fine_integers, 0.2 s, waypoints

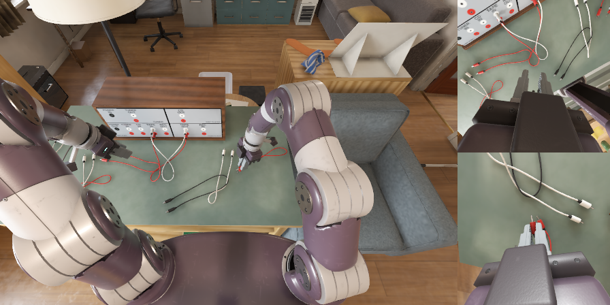R 460 -58 68, -10 19 -98, 90 44 -1, 11. L 414 339 235, 29 -24 -93, -65 -76 -1, 23. Base. Head 0 55. Camera 40 1 783, 56 0 -83, 0 -100 0
46042,-5776,6781,-15629,-24997,-1565,1061,41410,33888,23485,27785,-10258,5512,2331,0,0,0,-11,9608

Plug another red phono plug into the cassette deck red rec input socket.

47837,-1668,7869,-21444,-22099,-720,42,41423,33911,23474,27900,-10202,5380,2331,-4,-25,3,-2,9610
